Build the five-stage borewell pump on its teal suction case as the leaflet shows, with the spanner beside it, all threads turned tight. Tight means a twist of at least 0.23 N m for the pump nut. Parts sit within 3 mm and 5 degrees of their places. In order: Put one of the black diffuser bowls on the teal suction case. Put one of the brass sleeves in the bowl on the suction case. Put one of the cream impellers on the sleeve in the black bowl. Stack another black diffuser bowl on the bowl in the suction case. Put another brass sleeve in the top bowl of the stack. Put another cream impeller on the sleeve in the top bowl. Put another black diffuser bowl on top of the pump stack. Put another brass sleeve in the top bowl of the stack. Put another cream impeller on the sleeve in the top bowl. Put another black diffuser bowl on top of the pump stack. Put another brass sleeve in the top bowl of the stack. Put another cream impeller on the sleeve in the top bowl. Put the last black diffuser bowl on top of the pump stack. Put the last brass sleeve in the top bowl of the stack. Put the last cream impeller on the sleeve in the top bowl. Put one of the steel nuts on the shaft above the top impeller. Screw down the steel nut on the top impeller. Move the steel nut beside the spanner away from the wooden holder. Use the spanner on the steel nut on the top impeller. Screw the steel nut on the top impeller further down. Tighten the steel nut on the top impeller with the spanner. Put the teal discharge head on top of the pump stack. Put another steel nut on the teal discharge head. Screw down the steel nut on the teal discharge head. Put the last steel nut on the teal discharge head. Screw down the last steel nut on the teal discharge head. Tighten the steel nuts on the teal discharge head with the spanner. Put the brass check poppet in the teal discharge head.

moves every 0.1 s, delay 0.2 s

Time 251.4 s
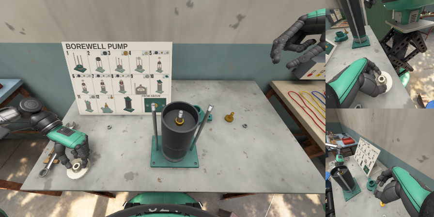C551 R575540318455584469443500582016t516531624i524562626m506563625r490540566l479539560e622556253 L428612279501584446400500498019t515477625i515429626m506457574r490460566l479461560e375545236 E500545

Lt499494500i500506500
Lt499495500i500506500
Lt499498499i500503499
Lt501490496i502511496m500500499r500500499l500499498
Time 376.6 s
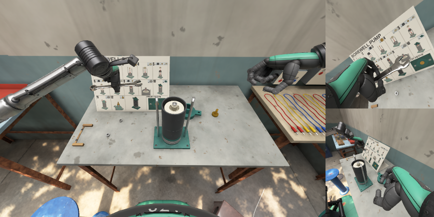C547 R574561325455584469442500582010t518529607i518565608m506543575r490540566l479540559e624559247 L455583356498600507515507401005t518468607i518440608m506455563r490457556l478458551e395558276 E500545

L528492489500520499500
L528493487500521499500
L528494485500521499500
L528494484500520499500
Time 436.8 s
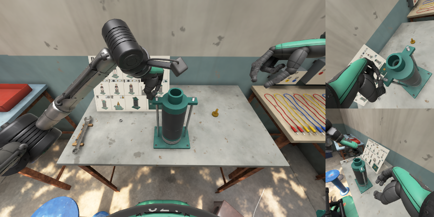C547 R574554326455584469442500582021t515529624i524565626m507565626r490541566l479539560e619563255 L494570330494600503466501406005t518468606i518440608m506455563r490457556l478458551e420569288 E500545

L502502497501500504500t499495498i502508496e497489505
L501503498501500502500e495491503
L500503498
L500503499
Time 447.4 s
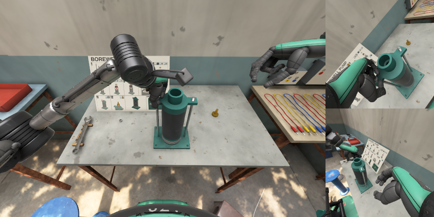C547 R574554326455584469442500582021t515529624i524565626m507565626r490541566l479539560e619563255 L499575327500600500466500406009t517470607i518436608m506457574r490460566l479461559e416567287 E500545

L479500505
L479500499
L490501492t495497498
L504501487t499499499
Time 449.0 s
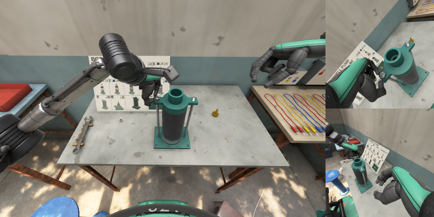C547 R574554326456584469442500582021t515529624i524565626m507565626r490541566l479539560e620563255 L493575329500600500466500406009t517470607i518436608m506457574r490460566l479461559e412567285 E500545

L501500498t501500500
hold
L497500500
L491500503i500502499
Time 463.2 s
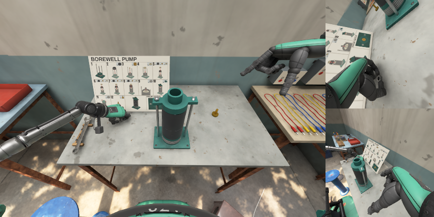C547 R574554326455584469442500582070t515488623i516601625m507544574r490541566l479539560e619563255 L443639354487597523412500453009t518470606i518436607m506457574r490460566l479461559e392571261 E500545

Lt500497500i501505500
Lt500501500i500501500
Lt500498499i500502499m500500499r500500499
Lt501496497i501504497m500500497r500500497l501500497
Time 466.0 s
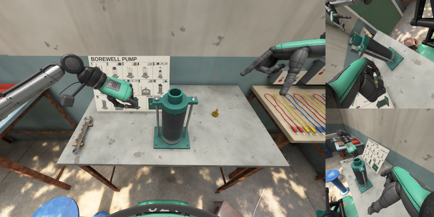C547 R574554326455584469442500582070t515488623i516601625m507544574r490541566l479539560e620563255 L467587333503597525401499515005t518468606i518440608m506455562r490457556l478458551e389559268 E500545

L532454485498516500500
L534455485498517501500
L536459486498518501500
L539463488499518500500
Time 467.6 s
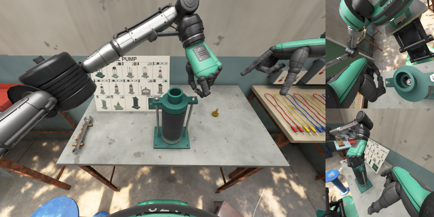C547 R574554326455584469442500582070t515488623i516601625m507544574r490541566l479539560e619563255 L530565326515599506462501593005t518468606i518440608m506455562r490457556l478458551e452539302 E500545

L500505500
L500503500500500500500
Lt499495497
hold
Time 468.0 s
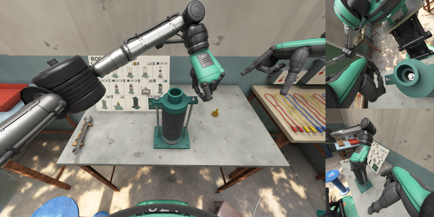C547 R574553326455584469442500582070t515488623i516601625m507544574r490541566l479539560e620563255 L533569327516598506466500594005t518468606i518440608m506455562r490457556l478458551e456540302 E500545

hold
hold
hold
hold
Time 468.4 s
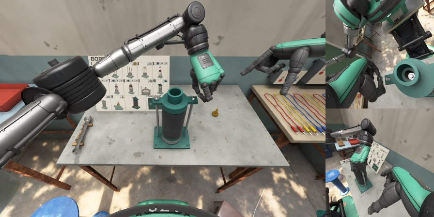C547 R574554326455584469442500582070t515488623i516601625m507544574r490541566l479539560e619563255 L533569327516599506466500594005t518468606i518440608m506455562r490457556l478458551e456540302 E500545

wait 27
Lt499495498i501508495
hold
hold
hold
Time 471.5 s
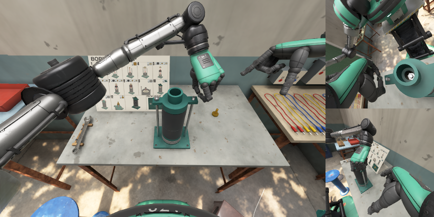C547 R574553326455584469442500582070t515488623i516601625m507544574r490541566l479539560e619563255 L533569327516599506466500594005t517468606i518440608m506455562r490457556l478458551e456540302 E500545

hold
hold
hold
hold
hold
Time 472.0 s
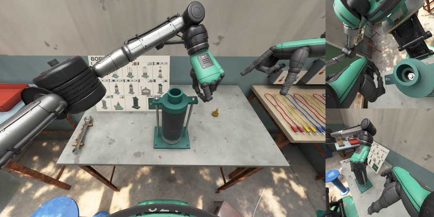C547 R574553326455584469442500582070t515488623i516601625m507544574r490541566l479539560e619563255 L533569327516599506466500594005t517468607i518440608m506455562r490457556l478458551e456540302 E500545

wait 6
L499500500
L497500500
L496501500
L495501500
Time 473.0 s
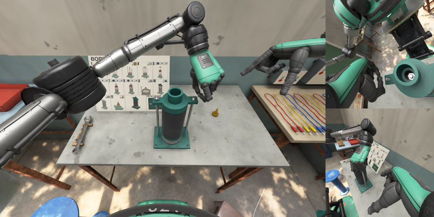C547 R574553326455584469442500582070t515488623i516601625m507544574r490541566l479539560e619563255 L533569327516599506466500594006t517468607i518440608m506455562r490457556l478458551e456540302 E500545

L494501501
L494501501
L495501500
L495501500
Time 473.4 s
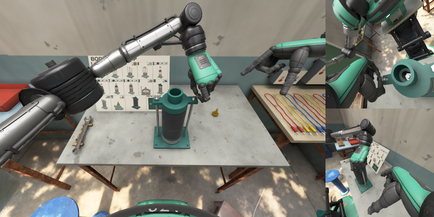C547 R574553326455584469442500582070t515488623i516601625m507544574r490541566l479539560e619563255 L531570327516599506466500594006t517468607i518440608m506455562r490457556l478458551e454541302 E500545

L495501500
L496502500
L498502500
L499502500
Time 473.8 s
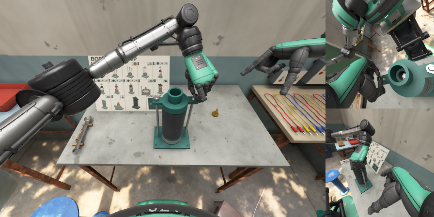C547 R574553326455584469442500582070t515488623i516601625m507544574r490541566l479539560e619563255 L529571327516599506466500594006t517468607i518440608m506455562r490457556l478458551e451542302 E500545

L500503500
L500504500
L500500500
Lt502495498i502508497
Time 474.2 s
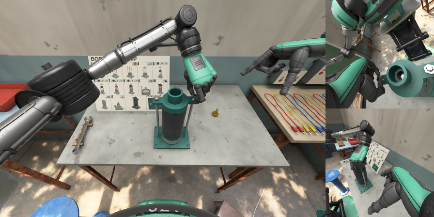C547 R574553326455584469442500582070t515488623i516601625m507544574r490541566l479539560e619563255 L528571327516598506466500594005t516468607i518440608m506455562r490457556l478458551e451542302 E500545

hold
hold
L500499500
hold
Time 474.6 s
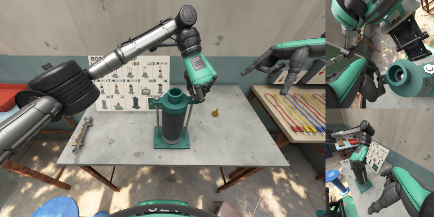C547 R574554326455584469442500582070t515488623i516601625m507544574r490541566l479539560e619563255 L528571327516599506466500594006t517468607i519441608m506455562r490457556l478458551e451542302 E500545

Li500506497
Lt500497498i500504497
Lt500498499i500503498m500501502r500501502l501501501
Lm500501503l501501502
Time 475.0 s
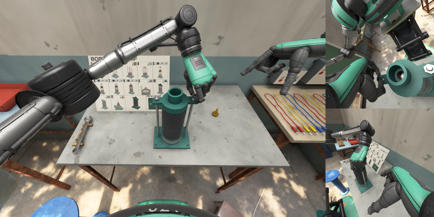C547 R574553326455584469442500582070t515488623i516601625m507544574r490541566l479539560e619563255 L528571327516599506466500594006t518468607i519440608m506455562r490457556l478458551e451542302 E500545

Lm500501503r500501502
L499499500m500500502r500501502l500500502
L498498500
L498499500e496494501
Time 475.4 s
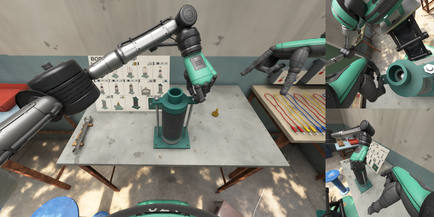C547 R574553326455584469442500582070t515488623i516601625m507544574r490541566l479539560e620563255 L528571327516599506466500594005t518468607i518440608m506456565r490458558l479459553e451542302 E500545

L498501500e497492502
L499502500e497495501
L499502500
L500503500
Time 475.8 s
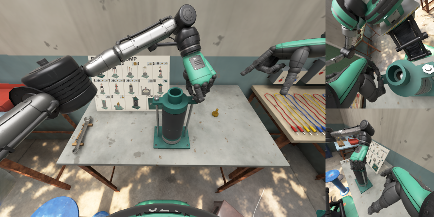C547 R574553326455584469442500582070t515488623i516601625m507544574r490541566l479539560e620563255 L528571327516599506466500594005t518468607i518440608m506456566r490459559l478459554e450540302 E500545

L500503500
L500504500
L499504500
L499505500
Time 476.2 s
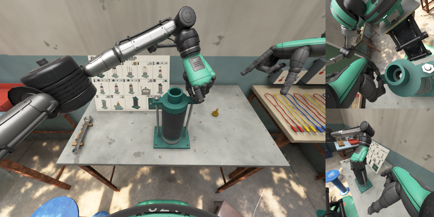C547 R574553326455584469442500582070t515488623i516601625m507544574r490541566l479539560e619563255 L528572327516599506466500594005t518468607i518440608m506456566r490459559l478459554e450540302 E500545

L499504500
L500504500
L500500500t501497498i501505498
Lm500500499r500499499l500500499
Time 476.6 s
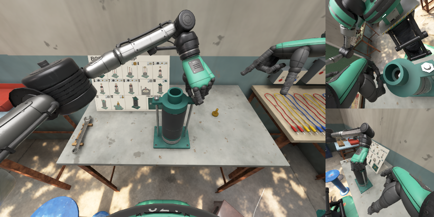C547 R574553326455584469442500582070t515488623i516601625m507544574r490541566l479539560e619563255 L528574328516599506466500594005t517468607i518440608m506456566r490459559l478459554e450541302 E500545

hold
Lr500499498
hold
hold
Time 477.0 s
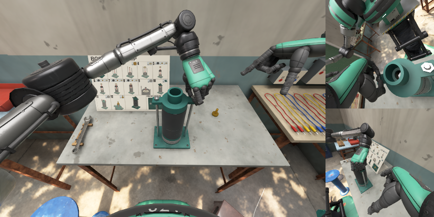C547 R574553326455584469442500582070t515488623i516601625m507544574r490541566l479539560e619563255 L528574327516599506466500594005t518468607i519440608m506456565r490458558l478459553e450541302 E500545

Li500504499m500500499
Lt500499499i500502499
Lt500499500i500501500m500500501
Lt500501500i500499500m500500501
Lt500502500i500499500
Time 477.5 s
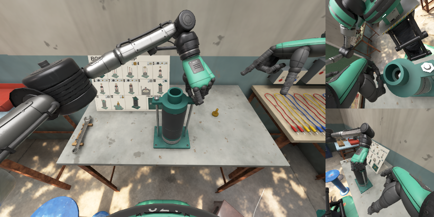C547 R574553326455584469442500582070t515488623i516601625m507544574r490541566l479539560e619563255 L528574327516599506466500594005t518468607i518440608m506456564r490457557l478459553e450541302 E500545

Lt500503500i500498500
Lt500503500i500497500
hold
Lt500500499i500498500m500501502r500500502l500500502
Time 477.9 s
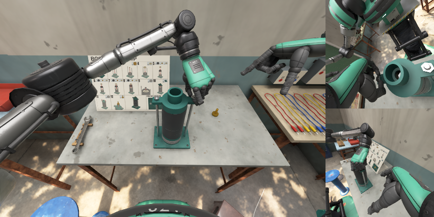C547 R574553326455584469442500582070t515488623i516601625m507544574r490541566l479539560e619563255 L528574327516599506466500594009t518471607i518438608m506456565r490457557l478459553e450541302 E500545

Lt500499500m500501505r500500503l501502503
Li499499500m500500506r500500504l501502503
Lm500500505r500502506l501501503
Lm500500504l501501502
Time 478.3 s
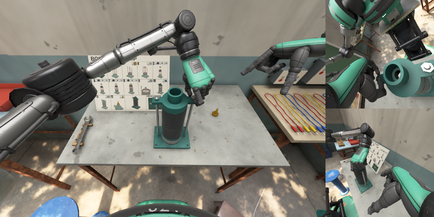C547 R574553326455584469442500582070t515488623i516601625m507544574r490541566l479539560e620563255 L528574327516599506466500594011t518472606i518436608m506457568r490458559l478460554e450541302 E500545

Ll500500502
Lr500500502l500500502
L500499500500500502500t499499500i500501500r500500501
L500498500499500504500
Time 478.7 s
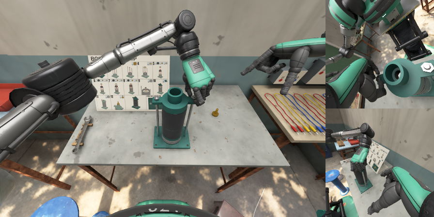C547 R574553326455584469442500582070t515488623i516601625m507544574r490541566l479539560e620563255 L528574327516599506466500594010t518471607i517435608m506457574r490460565l479461558e450541302 E500545

L500498500498500507500l500500501
L501498499497500509500
L501498500497500509500e517487499
L501498500497500508500
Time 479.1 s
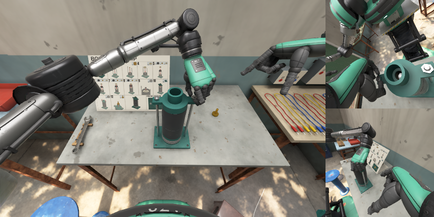C547 R574553326455584469442500582070t515488623i516601625m507544574r490541566l479539560e620563255 L528573328509599504466500594009t517470607i517436608m506457574r490460566l479461559e453540302 E500545

L504499502498500505500e516487498
L512500504e522485497
L510499507e517486496
L498500508e504490499
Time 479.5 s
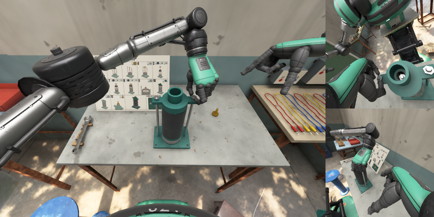C547 R574553326455584469442500582070t515488623i516601625m507544574r490541566l479539560e620563255 L529573328500600500466500594009t517470607i517436608m506457574r490460566l478461560e460535302 E500545

L485500504501500500500e486492504
L478499496e469492505
L481500489i501503499e470494505
L491501486i501504498e480498503
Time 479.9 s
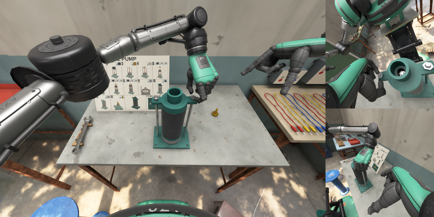C547 R574553326455584469442500582070t515488623i516601625m507544574r490541566l479539560e619563255 L527573330500600500466500594011t517470607i517433609m506457574r490460566l478461560e461531301 E500545

L506501488499500500500e497500500
L518500494i499500500e514501498
L521499503i500499501e527500497
L518499511e531499495
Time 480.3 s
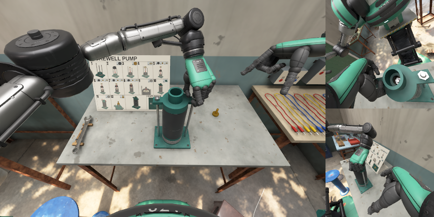C547 R574553325455584469442500582070t515488623i516601625m507544574r490541566l479539560e620563255 L527573325500600500466500594009t518471607i518436607m506457574r490460566l478461560e456529302 E500545

L509500514t496497498
L495501511t498498498
L483500505
L478500496
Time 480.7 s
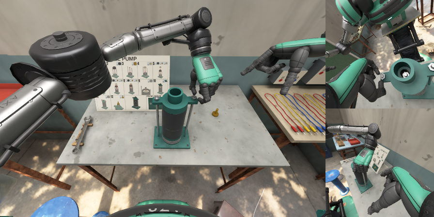C547 R574553326455584469442500582070t515488623i516601625m507544574r490541566l479539560e619563255 L530573330500600500466500594009t517470606i518436608m506457574r490460566l478461560e463529301 E500545

L481500489i500503499
L491501486i500504498
L506500488
L519500495t500500501
